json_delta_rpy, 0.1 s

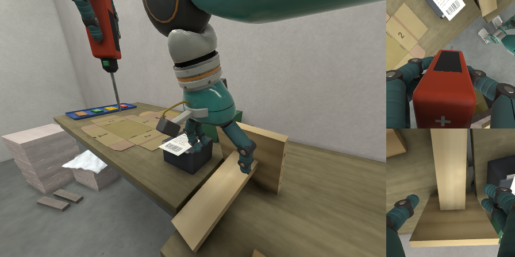R 404 149 921, 36 -9 -93, 22 97 0, 92, tips 0 -55 146, 12 54 147, -12 54 146. L 333 376 1135, 5 0 -100, -71 -70 -4, 35, tips 0 24 144, 12 -28 146, -12 -28 146. Base. Head 36 22. Camera 183 55 1068, 75 54 -38, 59 -81 0

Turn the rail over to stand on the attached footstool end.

{"right": {"position": {"x": 4.6, "y": -1.3, "z": -13.7}}, "left": {"grip": 0.16}}
